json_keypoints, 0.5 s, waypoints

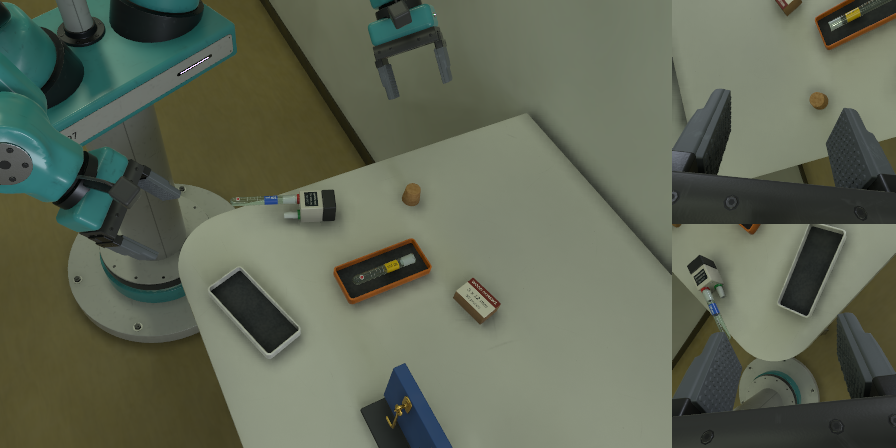R 533 -229 973, 47 47 -75, 47 -85 -24, 73. L 618 203 989, 69 -26 -68, -68 -56 -48, 73. Camera 966 -420 1599, -35 46 -82, 74 67 6
{"right": {"points": [476.7, -285.3, 1063.7, 510.6, -189.6, 984.5, 554.5, -269.1, 962.4]}, "left": {"points": [534.9, 233.5, 1070.7, 586.0, 176.5, 967.2, 649.2, 229.1, 1011.6]}}

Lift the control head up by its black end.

{"right": {"points": [489.4, -272.0, 1055.5, 516.3, -170.1, 982.5, 563.6, -242.2, 955.2]}, "left": {"points": [538.3, 230.9, 1053.7, 579.8, 162.4, 953.6, 648.8, 204.4, 994.3]}}
